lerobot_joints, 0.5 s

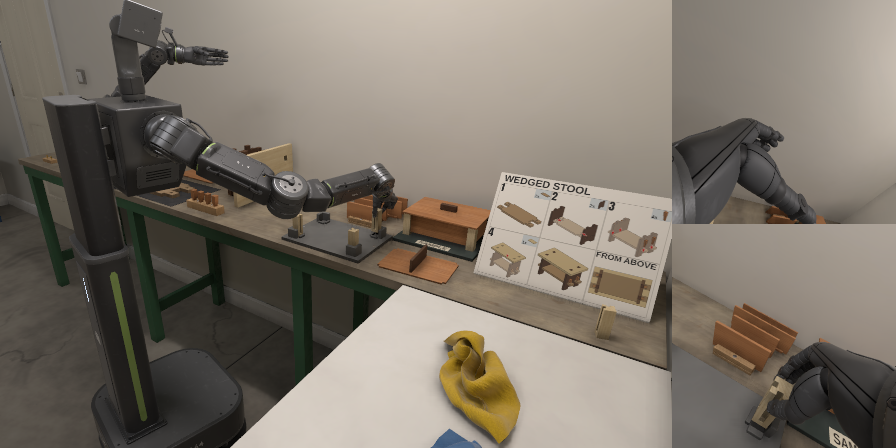R joints 48 48 -35 58 88 -56 -22, 637 -377 98, 4 31 -95, 96 25 12, 18, tips 12 21 105, 20 52 106, 5 52 105, -9 35 47, -18 35 43. L joints 35 81 12 126 92 -49 105, 436 251 564, 38 -92 -9, -92 -39 1, 81, tips 13 10 103, 18 -89 104, 3 -89 105, -11 -90 102, -24 -88 86. Torso joints 723. Base. Camera -345 -1298 617, 61 70 -39, 76 -66 0
{"right_j1.pos": 48.2, "right_j2.pos": 47.7, "right_j3.pos": -35.1, "right_j4.pos": 58.4, "right_j5.pos": 87.9, "right_j6.pos": -56.2, "right_j7.pos": -22.3, "right_grip.pos": 22, "right_thumb_x.pos": 12.0, "right_thumb_y.pos": 21.2, "right_thumb_z.pos": 104.6, "right_index_x.pos": 19.5, "right_index_y.pos": 51.7, "right_index_z.pos": 105.6, "right_middle_x.pos": 4.8, "right_middle_y.pos": 51.8, "right_middle_z.pos": 105.2, "right_ring_x.pos": -8.7, "right_ring_y.pos": 35.2, "right_ring_z.pos": 47.4, "right_little_x.pos": -18.2, "right_little_y.pos": 35.0, "right_little_z.pos": 42.7, "left_j1.pos": 35.4, "left_j2.pos": 80.8, "left_j3.pos": 11.9, "left_j4.pos": 126.3, "left_j5.pos": 91.6, "left_j6.pos": -49.0, "left_j7.pos": 105.4, "left_grip.pos": 100, "left_thumb_x.pos": 12.7, "left_thumb_y.pos": 10.3, "left_thumb_z.pos": 103.3, "left_index_x.pos": 17.8, "left_index_y.pos": -89.0, "left_index_z.pos": 104.3, "left_middle_x.pos": 3.3, "left_middle_y.pos": -89.5, "left_middle_z.pos": 105.3, "left_ring_x.pos": -10.6, "left_ring_y.pos": -90.1, "left_ring_z.pos": 102.1, "left_little_x.pos": -23.6, "left_little_y.pos": -87.9, "left_little_z.pos": 85.7, "t1.pos": 723.1, "forward.pos": 0.0, "left.pos": 0.0, "turn_left.pos": 0.0}

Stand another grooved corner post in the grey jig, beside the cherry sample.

{"right_j1.pos": 47.8, "right_j2.pos": 45.7, "right_j3.pos": -34.9, "right_j4.pos": 54.6, "right_j5.pos": 88.1, "right_j6.pos": -55.3, "right_j7.pos": -25.5, "right_grip.pos": 4, "right_thumb_x.pos": 13.4, "right_thumb_y.pos": 34.7, "right_thumb_z.pos": 101.3, "right_index_x.pos": 18.9, "right_index_y.pos": 44.1, "right_index_z.pos": 103.6, "right_middle_x.pos": 4.6, "right_middle_y.pos": 47.7, "right_middle_z.pos": 103.7, "right_ring_x.pos": -8.9, "right_ring_y.pos": 35.4, "right_ring_z.pos": 47.4, "right_little_x.pos": -17.9, "right_little_y.pos": 35.0, "right_little_z.pos": 42.6, "left_j1.pos": 35.4, "left_j2.pos": 80.8, "left_j3.pos": 11.9, "left_j4.pos": 126.3, "left_j5.pos": 91.6, "left_j6.pos": -49.0, "left_j7.pos": 105.4, "left_grip.pos": 100, "left_thumb_x.pos": 12.7, "left_thumb_y.pos": 10.3, "left_thumb_z.pos": 103.3, "left_index_x.pos": 17.8, "left_index_y.pos": -89.0, "left_index_z.pos": 104.3, "left_middle_x.pos": 3.3, "left_middle_y.pos": -89.5, "left_middle_z.pos": 105.3, "left_ring_x.pos": -10.6, "left_ring_y.pos": -90.1, "left_ring_z.pos": 102.1, "left_little_x.pos": -23.6, "left_little_y.pos": -87.9, "left_little_z.pos": 85.7, "t1.pos": 723.2, "forward.pos": -0.1, "left.pos": 0.0, "turn_left.pos": 0.0}
